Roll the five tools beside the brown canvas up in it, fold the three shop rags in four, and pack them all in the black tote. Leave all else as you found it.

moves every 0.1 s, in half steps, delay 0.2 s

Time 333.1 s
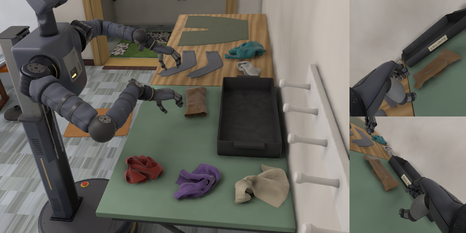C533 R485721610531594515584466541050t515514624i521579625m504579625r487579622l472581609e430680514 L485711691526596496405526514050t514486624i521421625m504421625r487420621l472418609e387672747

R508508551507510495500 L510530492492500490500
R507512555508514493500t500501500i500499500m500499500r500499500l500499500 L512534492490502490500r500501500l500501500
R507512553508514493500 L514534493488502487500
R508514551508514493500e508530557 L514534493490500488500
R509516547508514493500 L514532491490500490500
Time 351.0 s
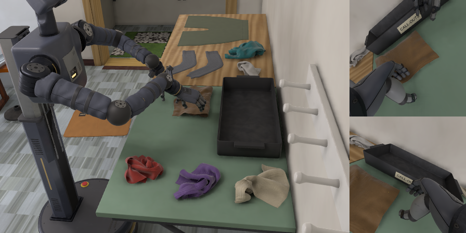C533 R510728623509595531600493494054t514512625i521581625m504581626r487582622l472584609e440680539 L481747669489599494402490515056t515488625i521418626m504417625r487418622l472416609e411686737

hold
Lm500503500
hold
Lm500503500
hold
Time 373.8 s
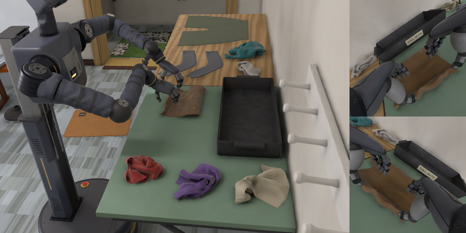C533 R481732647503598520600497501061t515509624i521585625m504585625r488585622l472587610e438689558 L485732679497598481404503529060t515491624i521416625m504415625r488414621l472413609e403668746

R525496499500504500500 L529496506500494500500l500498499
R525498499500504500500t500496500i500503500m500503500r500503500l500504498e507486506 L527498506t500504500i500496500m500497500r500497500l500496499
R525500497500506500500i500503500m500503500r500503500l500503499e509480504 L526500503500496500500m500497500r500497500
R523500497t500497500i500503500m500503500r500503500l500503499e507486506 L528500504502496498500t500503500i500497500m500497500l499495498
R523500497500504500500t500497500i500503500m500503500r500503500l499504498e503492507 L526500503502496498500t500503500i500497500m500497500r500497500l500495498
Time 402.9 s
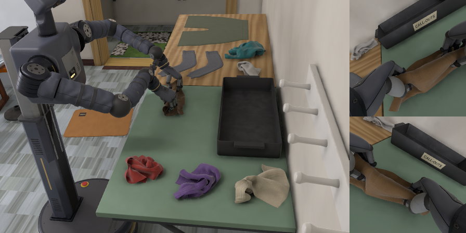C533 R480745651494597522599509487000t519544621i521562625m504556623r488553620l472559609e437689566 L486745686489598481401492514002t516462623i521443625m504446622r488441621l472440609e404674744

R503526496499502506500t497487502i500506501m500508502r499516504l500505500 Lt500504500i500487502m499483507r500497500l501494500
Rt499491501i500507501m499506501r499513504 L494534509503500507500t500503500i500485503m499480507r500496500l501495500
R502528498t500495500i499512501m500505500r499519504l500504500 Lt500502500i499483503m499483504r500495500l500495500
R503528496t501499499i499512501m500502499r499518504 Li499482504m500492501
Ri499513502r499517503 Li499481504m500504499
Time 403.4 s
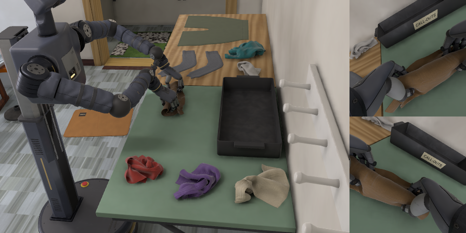C533 R480745651493597522599510486022t514526625i521561624m504566626r488558619l472567609e437689566 L486745687488597480401491513023t515473625i521440622m504431626r487434622l473432609e405674744

Rt500498500i500517503m500502500r500502500l500503500 Lt500503500i499476504m500505498r500497500l500497500
Rt500497500i500519503m500503500r500497499l500504500 Li499474504m500504498l500497500
R507524495i500521503r500495499l500503500 L498532508i499472504
Ri500521503 Li499471504
Rt500497500i499524503m500503500r500502500l500503500 Lt501503500i499467502m500497500r500496500l500496500
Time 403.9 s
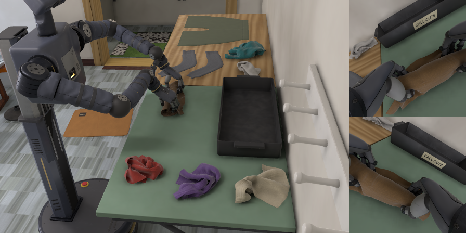C533 R480746651493597523599510487029t515523624i521564623m504570625r487574622l472573609e437690566 L485745687488597480401491513029t515477624i521437622m504428626r487429622l472427609e404674744

Rt500497500i500504501m500504501 L501534506t501503500i499467501
R504512501t500494500i500497500m500509502r500509501l500505500 Lt500504500i500489499m500497500r500496500l500497500
Rt500495500i501495500m500510502r500510501l500504500 Lt500504500i501505500m500491502r500492501l500497500
R504512499t500494500i500498499m500514501r500513501l500506500 L500516500t500506500m500487502r500487501l500494500
Rm499514501r499512501 L502516500i501509500m500486503r500486501
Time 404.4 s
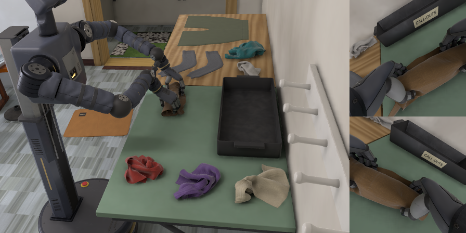C533 R481747651493597522598510486045t515517624i521582626m504572624r488573621l472578609e437690566 L486747687488597481401490513049t515482625i520406625m504429623r488428621l472422609e405675743

R506514499m499513501r499512501l500503500 L504516501t500506500i500504500m500482503r499484500l501494500
R506514499t500496500i500503500m499514501r499513501l500504500 Lt500505500m500483502r499485500
R509514498i500503500m499513501r499512501l500504500 L502518500499500506500t500504500m499482502r499487500l500497500
Rt500494500i500506500m499514501r499514500l500505500 L502518500t500505500i500497500m499481501r499488500l500499500
R507516497i500504500 L504518501m499482501r499490500l500496499
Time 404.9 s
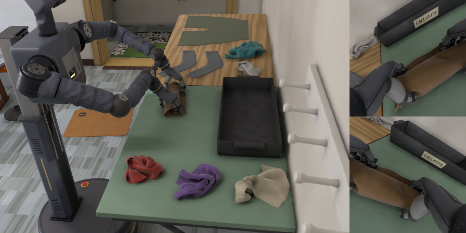C533 R481747651493597521598510486056t515512624i521582625m504584624r488584621l472585609e437690567 L486747687488598482401490513057t515489625i521415626m505419624r488414621l473414609e405675743

R507516497t501494500i500506500m500513500r499512499l501503499 Lt500506500i500495500m499480501r499489499l501496499
R509516498l500503499 L502520500t500505500i500496500m498482501l501495499
Rt500494500i500506500m500512500r500509499l500506498 L502520500t500506500i500494500m498481500r500493499l500493497
R507516497 L502520500i500497500m498482500r501503501l499495498
Rt500497500i500502500m499507501r499503500 L502520502r501507501
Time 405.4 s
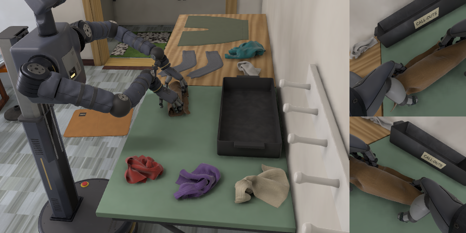C533 R482746651494598521599509486075t515504625i521591625m504597624r488599621l473591609e437690567 L487746687488597481401490513075t515497625i521408626m505407624r487399620l473407608e405676743

Rt500498500i500502500m499507501l500503499 Lt500502500i500499500m498485500r500506501l499496498
Rt500498500r500499501
R507516497m498506502r500498501 Lm497488500l500499500
Rm498505502r500496501 Lm497489500l499500500
Rm498504502r500495500 Lm497490500
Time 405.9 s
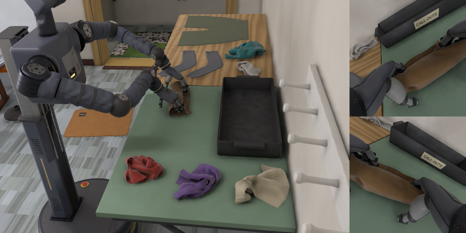C533 R482746651494597521599509486083t515499624i521595625m505599624r487603621l472596606e437690567 L487746687488597481401491513084t515501625i521404625m505401625r487404621l472403606e405676743

Rr500495500 L500522502m497491500l500501501
Rm498504501 Lm497492500
Li500501500m497493500
Lm497494501
R502518498m498504500
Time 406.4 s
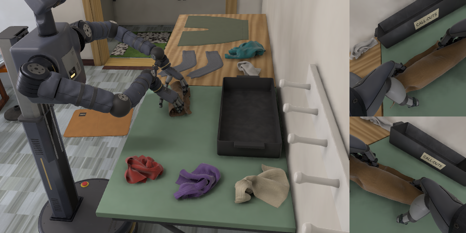C533 R482746651494597522599509486083t515498624i521595625m504597626r487597621l472597606e437689567 L488746687489597481401491513084t515502625i521404625m504401625r487404621l472403606e405676743

R504514499t500496500i500504500m498508500r500504500l500503498 L502518502501500506500t500504500i500496500m497489500r500496500l500495498
R507506497500500502500m498509500 L504510501501500504500l500494497
R513492495498500498500t500496500i500504500m498511500r500504500l500504498 L511498498500500502500t500505500i500496500m498487499r500495500
R522474492499500494500i500502500 L517478497498500498500i500498500
R519452486497502493500t500501500i500499500m501499499r500499500e515472487 L518454494499502494500t500499500i500501500m501502500r500501500l500502501
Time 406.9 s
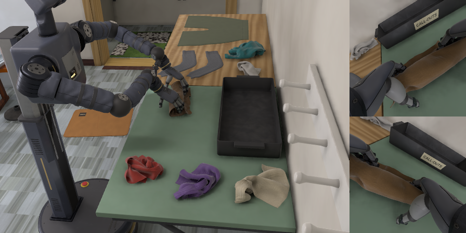C533 R483746651495598521599509486090t515495624i521599625m504600626r487599622l472599605e437689566 L488746687489598481401492513091t515505625i521401625m503398626r487401621l472400605e405676743

R506434473495504493500m501495500e519464477 L508436489502504492500i500502500m502508500
R495432464495506495500t500503500i500497500m501495500r500497500l500499501 L499432485503506495500t500497500i500504500m502508500r500503500
R492442460496506499500m501495500 L497442485502506498500i500502500m501505500l500501501
R491450457495508503500t500503500i500497500m501495500r500497500l500497501 L498450481502508500500t500497500i500503500m500506500r500503500
R490454451493508503500m500495500l500496502 L497454477502510500500m500506500l500503501
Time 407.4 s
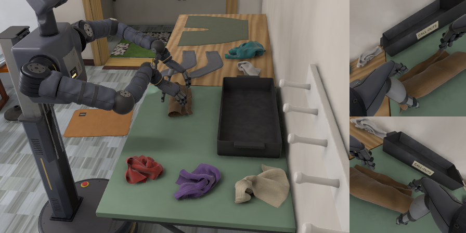C533 R486733645501598518599502483090t515495625i521598625m503603625r487599621l472601604e441683561 L491734685494598482401497516090t515505625i521402625m504397625r487401621l473401605e406672744

R485456446493508503500t500503500i500497500m500495500r500497500l500497502 L493456474502510498500t500497500i500503500m500506500r500504500l500503502
R480458439493508503500i500499500m500499500e506476454 L490458469502508498500t500497500m500501500
R477462434494508501500t501512501i500493501m500497500r500496500l500498501e504476450 L489462465502508500500t500487501i500507501m500503501r500504500l499501501
R474468427494508501500t500502500i500499500m500499500 L487468463502508500500t500499500i500501500m500501500
R473474425493508503500t500511500i500494500m500496500r500497500l500497501 L486474460502508500500t500491500i500505500m500505500r500503500l500503501
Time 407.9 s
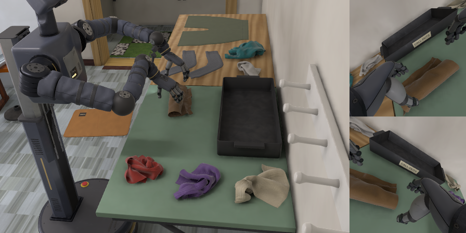C533 R483720631501599513597503476081t515500625i521594625m504596625r487595621l473595607e443677551 L490721679493599485403497524080t515500625i521406625m504405625r487406621l473405607e408670744

R474480427493506503500t500498499i500500499r500498500l500499501 L486480460502508500500t500503499i500499499m500502500
R475486435495506503500t500499500m500499500r500498500l500499501 L487486465502506500500t500497500i500502500m500502500r500502500
R479492446495504503500t500496500i500501500m500497500 L488492471500504498500t501487499i500508500m500506500
R485498464498504502500i500499500e492494470 L492496480500504498500t500499500i500502500m500501500
R493500484 L496500491t500506500i500498500m500501500
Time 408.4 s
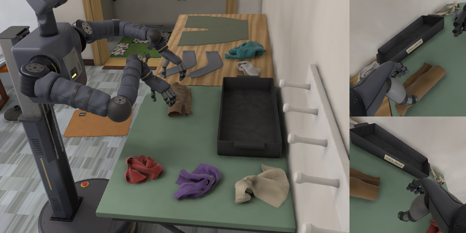C533 R476713612500600508595502469070t515506625i521590625m504592625r487591621l473593608e441675536 L486714669492599487405496530070t515494625i521410625m504408625r487409621l473411609e412673741

Lm500499500
hold
hold
hold
hold
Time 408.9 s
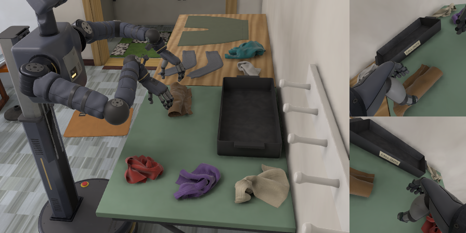C533 R474713607500600507594502467070t515504625i521589625m504590625r487590621l473592608e440674532 L485714666493599487405497532069t515495625i521411626m504411625r487410621l473411609e413674741

R500502498 L500502500
hold
hold
hold
R497496477498498500500i500498500r500499500l500499500
R492490451498496500500t500508500i500494500m500497500r500498500l500498501
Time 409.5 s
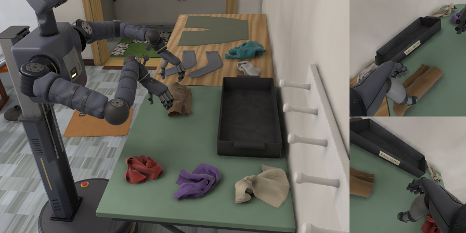C533 R474713607500600507594502467070t515504625i521589625m504590625r487590621l473592608e440674531 L485714666493599487405497532070t515496625i521411626m504411625r487410621l473411609e413674741

R489488428500496498500t500500499i500498500m500499500r500498500
R486488413500496498500t500511499i500493500m500496499r500497500l500498501
R483490408500494498500t500499500i500501500m500498500r500498500e452484408
R483492408t500499500i500501500m500497500r500498500l500498500
R483496408500496500500t500497500i500502500l499500500
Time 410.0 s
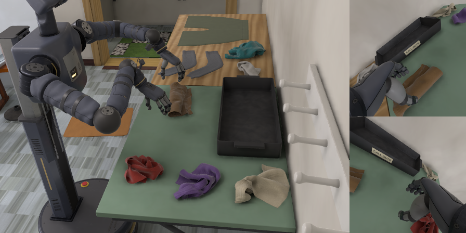C533 R471710587501600507596501471058t515512624i521583625m504586625r487587621l473589609e431672512 L485714666493599487405497532070t515496625i521411626m504411625r487410621l473411609e413674741

R482498410500494500500t500501500i500499500m500497500r500497500l500498500
R482500410500492498500t500506500i500496500m500499500l500498500
R482502410498492498500t500503500i500497500m500497500r500497500l500497500e414478425
R480508410498492500500t500507500i500496500r500498500l500498500e407474429
R480512412500492500500t501516498i500492499m500494499r500497500l500497500
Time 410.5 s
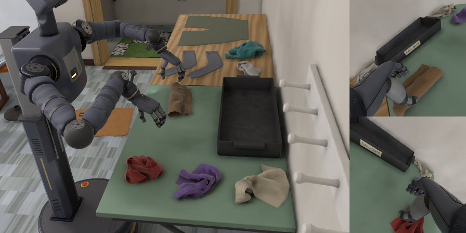C533 R466710565502600507597500476056t515512625i521582625m504584625r488584621l473586609e415670494 L485714666493599487405497532070t515496625i521411626m504411625r487410621l473411609e413674741

R480516418500492500500t500502500i500498500m500499500
R483514427500492500500t500496500m500499500r500498500l500498500
R484514441500494502500m500500501
R489512457500496500500
R494506478
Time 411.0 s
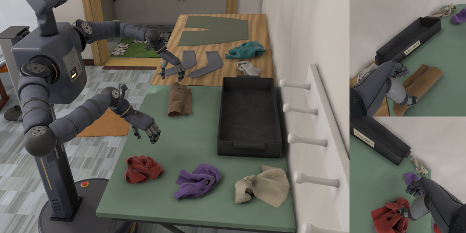C533 R461714542501600506599500484049t515516624i521579625m504580625r488580621l473582609e387663478 L485714666493599487405497532070t515496625i521411626m504411625r487410621l473411609e413674741

R499502494
hold
hold
hold
hold
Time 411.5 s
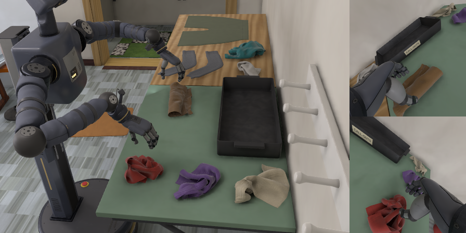C533 R460715539502600506599499485050t515515624i521579625m504579626r488580621l473582609e383663477 L485714666493599487405497532070t515496625i521411626m504411625r487410621l473411609e413674741

R501516504r500499500l500499500
R502536509498500502500t500501500r500498500l500498500
R504554511t500506500i500497500m500498500
R504564511498500502500t500502500i500498500r500498500l500498500
R502568511496500501500t500507499i500496499m500497499
R502568509t500499500i501500500m500499500r500498500e518526512
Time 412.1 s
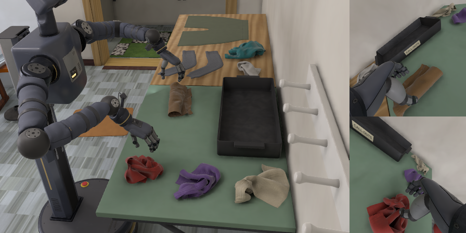C533 R461723541501600505599500485045t515518624i521578625m504578626r488579621l473580609e387668479 L485714666493599487405497532070t515496625i521411626m504411625r487410621l473411609e413674741

R503562507496500501500i500500501m500499500r500499500
R501556504496500501500t500499500r500499500l500499500
R500546502496500499500t500499500i500499500
R500534500496500499500
R500518500
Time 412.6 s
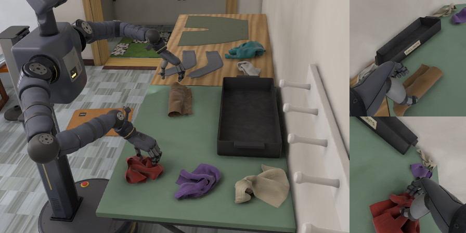C533 R462739543499600502599501485043t515518624i521577626m504576625r488577622l473579609e390673481 L485714666493599487405497532070t515496625i521411626m504411625r487410621l473411609e413674741

hold
hold
hold
Rt500503500i500497500m500497500r500497500l500498500
Rt500504500i500495500m500495500r500495500l500496500
Rt500504500i500495500m500495500r500495500
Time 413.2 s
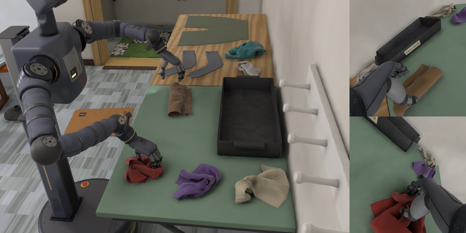C533 R462743543500600500599500485043t515518624i521576625m504576625r488577622l473578609e391676482 L485714666493599487405497532070t515496625i521411626m504411625r487410621l473411609e413674741

Rt500504500i500495500m500495500r500495500l500496500
Ri500495500m500495500r500495500l500496500
Rt500503500i500495500m500495500r500495500l500496500
Rt500504500i500495500m500495500r500495500l500496500
Ri500495500m500495500r500495500l500495500
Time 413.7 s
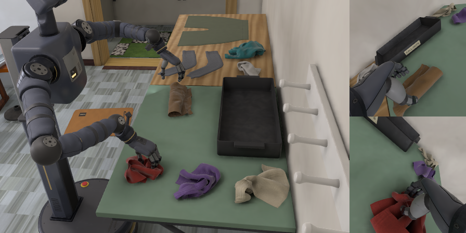C533 R462743543500600500599500485031t515523624i521568625m504569625r488569622l473573609e391676482 L485714666493599487405497532070t515496625i521411626m504411625r487410621l473411609e413674741

Rt500504500i500495500m500495500r500495500l500495500
Rt500504500i500495500m500495500r500495500l500495500
Rt500504500i500495500m500495500r500495500l500495500
Rt500505500i500494500m500495500r500495500l500494500
Rt500505500i500494500m500494500r500495500l500494500
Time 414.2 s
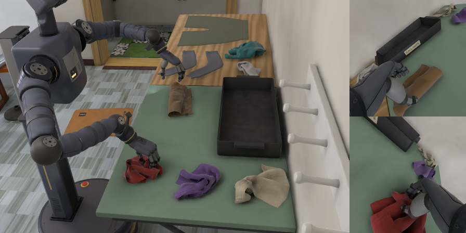C533 R462743543500600500599500485018t515528624i521560626m504561626r488561622l473565609e391676482 L485714666493599487405497532070t515496625i521411626m504411625r487410621l473411609e413674741

Rt500505500i500494500m500494500r500495500l500494500
Rt500505500i500494499m500494499r500495500l500494500
Rt500506499i500493498m500494499r500495500l500494500
Rt500507499m500494499r500494500l500494500
Rt500503500m500494500l500495500
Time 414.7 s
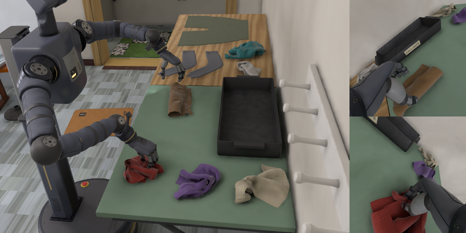C533 R462743543500600500599500485005t515533625i521552626m504553626r488553622l472556610e391676482 L485714666493599487405497532070t515496625i521411626m504411625r487410621l473411609e413674741

Rt501516495i498493497m500497498
Rt503531487i498485494m500493495
Rt505543478i497478490m501489493
Ri500477489
Ri501477489r500499500
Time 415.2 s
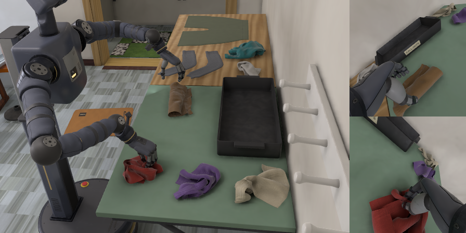C533 R462743543500600500599500485001t514534625i519551626m504550626r488548622l472549610e391676482 L485714666493599487405497532070t515496625i521411626m504411625r487410621l473411609e413674741

Rt506542478
Ri498477488
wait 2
R500476500502498498500 L497494495493496503500l499498499
R500452502505498497500m502487493 L492490488485492503500t500497500i500502500m500501500r500502500l499499500
R501430504508498493500 L490486481479488502500t501484500i500508500m500505500
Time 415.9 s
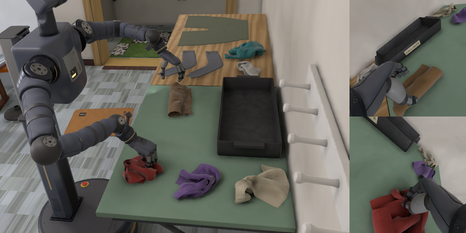C533 R462742543500600501599500486001t516535625i521551626m503550626r487548622l472549610e390675482 L485714666492599485405497531070t515496625i521411626m504411625r487410621l473411609e413674741

R501416506508496491500 L487484477475484503500t500498500i500502500m500503500r500503500l499499500
R502412511510494492500e486462487 L485486474472484504500t500497500i500503500m500503500
R503414515509496494500e494462489 L485488472471484504500t499503499i500499500m500501500r500503500l500502500
R506418520512496492500i497475488 L483492472469486502500t500502499l500500499
R508420528514494491500 L483494472469486502500t500500499i500501500m500502500r500503500l500502500
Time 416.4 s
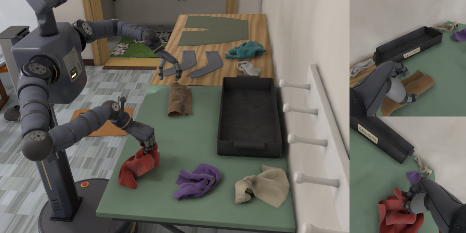C533 R462723545506600508599495489000t516535625i521552626m501550626r487547622l472549610e387668479 L482710659492593465402499520059t515489625i521416626m504415625r487413621l472411609e410673742

R509422537514494491500 L482494470469486504500t500495500i500503500l500502500
R512422541514494493500t505542478 L484494468469486504500t500497500i500502500m500503500r500503500l500505500
R513424546514494493500 L483498466469488502500t500494500i500503500l500503500e487500503
R514426548514494491500 L483500466469488502500t501485498i500507499m500505499r500503500l500503500
R512426548514494491500 L481500465469486502500t500498500i500501500m500501500
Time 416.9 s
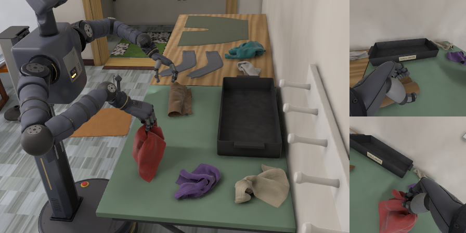C533 R465701555513597520599488493000t516535625i521551626m502550626r487547622l472549610e389663478 L478708650497579439400501506054t515486624i521418626m504417625r487417621l473416609e405671744

R510426547514492491500 L481502465469486502500t500492499i500505499m500505499r500503500l500502500
R511426545514492493500e531480509 L481504465469488500500t499507501i500499500m500501500
R511426543516492493500 L481504463470488498500i500501500m500502500l500502500
R511424543518490494500 L481506463470486498500
R509426543516490493500 L481508463470486498500t500501500r500501500
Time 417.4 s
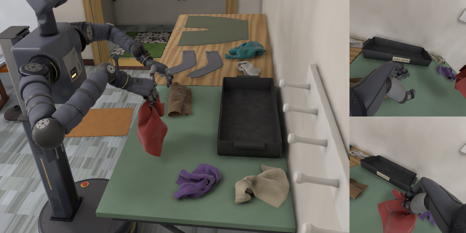C533 R468680568519592534598481497000t516535625i521551626m502550626r487547622l472549610e397659481 L473707640505558419400500494043t515480624i521423625m504422625r487421621l473419609e400678743

R510432541514492493500 L483508466472486496500
R509440537514494493500 L486506470476488497500r500501500l500501500
R506452530511494494500 L489506475480492498500
R504466521509496496500 L492506482486494499500
R501482513 L494504489492496498500
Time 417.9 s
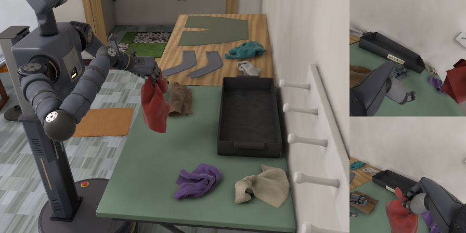C533 R471661580521585548597475502000t516535625i521551626m502550626r487547622l472549610e407654486 L469708630517534408402500482046t515483624i521423625m504423625r487422621l473421609e385705730

hold
R500498500 L500500500500500500500
hold
R500500498500498500500
hold
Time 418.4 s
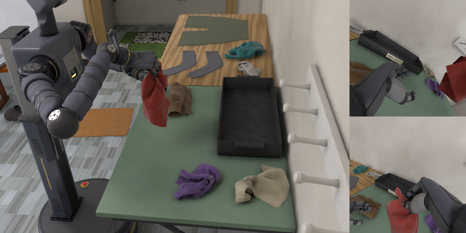C533 R471658582521584550597474502000t516535625i521551626m502550626r487547622l472549610e408654486 L468709628519531407402500480046t515483624i521423625m504423625r487422621l473421609e382708727

R500500500
hold
hold
hold
hold
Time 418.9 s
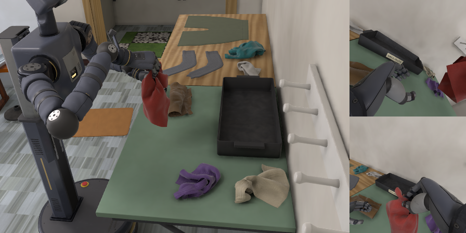C533 R471659582521584551597474503000t516535625i521551626m502550626r487547622l472549610e408654486 L468709628519531407402500480046t515483624i521423625m504423625r487422621l473421609e382708727

hold
hold
R500500500
hold
hold
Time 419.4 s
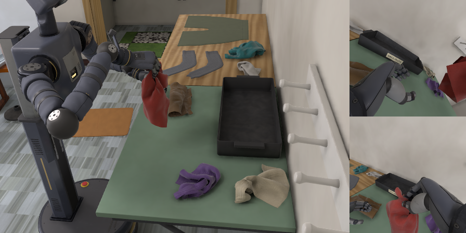C533 R471659582521584550597474503000t516535625i521551626m502550626r487547622l472549610e408654486 L468709628519531407402500480046t515483624i521423625m504423625r487422621l473421609e382708727

hold
L509486498502510500500
L519470496505520503500r500501500
L530458494507528504500t501495499i500502500m500501500
L532454494509532504500t500499500i500501500l500501500
L531454496509532504500t500495500i500503500e593396532
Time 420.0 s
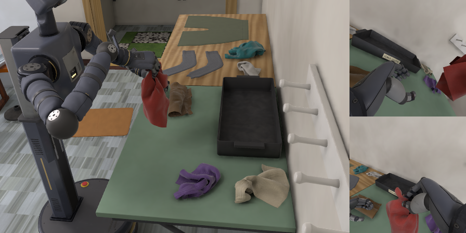C533 R471659582521584550597474503000t516536625i521551626m502550626r487547622l472549610e408654486 L471704627506534406400499493044t515482624i521423625m504423625r488423621l473421609e396697735

Re498492498 L529456496510530502500t500501500i500501500e573422511
L526456493510530502500m500501500r500501500e562446499
L524456491509532504500i500499500
L524454483509534504500
L520454472510536502500
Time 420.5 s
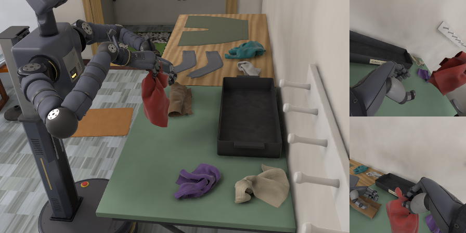C533 R471659582521584550597474503000t516536625i521551626m502550626r487547622l472549610e408653486 L478693626481542411402495519042t515481624i521425625m504424625r488424621l473421609e414679738

L517456461510538500500t500498500i500501500r500501500l500501500
L514456452508538500500t500492499i500504499m500501500
L511458447508534500500t500498500i500501500m500500501
L509464447510532500500t501493499i500504500m500503500
L506472452508526500500t500504501i500499501m500501500
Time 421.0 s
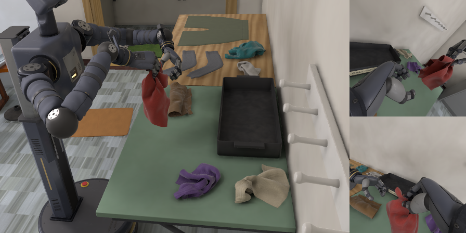C533 R471659582521584550597474503000t516536625i521551626m502550626r487547622l472549610e408653486 L481682617452548426414491550037t515477624i521427625m504425625r488425621l473422609e432682726

L504480460506520501500
L501488474504512501500
L500494490
L500498500
L500498502500500500500
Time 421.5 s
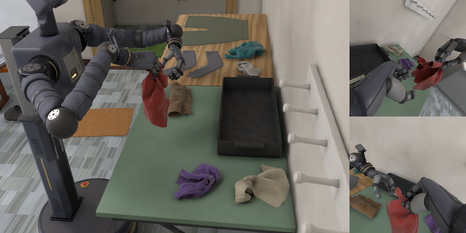C533 R471659581521584550597474503000t516536625i521551626m502550626r487547622l472549610e408653486 L482676607439552440425487565039t515480624i521426626m504426625r488425621l473422609e446680710

hold
hold
hold
hold
hold
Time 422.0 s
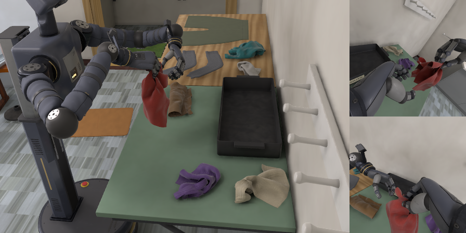C533 R471659581521584551597474503000t516536625i521551626m502550626r487547622l472549610e408653486 L482676607439552440425487565040t515481624i521426626m504426625r488425621l473422609e447680710

L500500500
hold
hold
hold
hold
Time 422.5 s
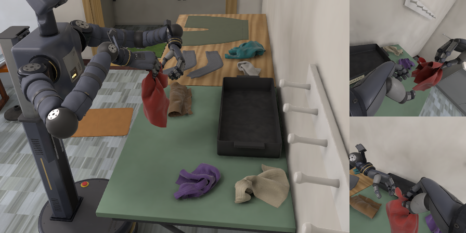C533 R471659582521584550597474503000t516536625i521551626m502550626r487547622l472549610e408653486 L482676607439552440425487565040t515481624i521426626m504426625r488425621l473422609e447680710

hold
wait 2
L493506494t500499500i500501500r500502500l500503500
L486510487t500493499i500504499m500501500r500506500l500506500
L479516481t500497500i500504500m500503500r500503500l499503500
L476518479t500493499i500504499m500502500r500505500l499505500
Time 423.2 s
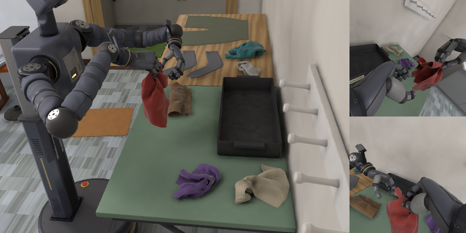C533 R471659582521584550597474503000t516536625i521551626m502550626r487547622l472549610e408653486 L482676607439552440425487565039t515480624i521426626m504426625r488425621l473423609e447680710

L476520479498500500500t501483496i500510498m500505499r500504500l500504500
L479518481t500497500i500504500m500505500r500505500l500505500
L484514486t500501501
L488510489t500507502i500497501m500501501
L493504494t501493498i500504499m500501499r500503500l500504500
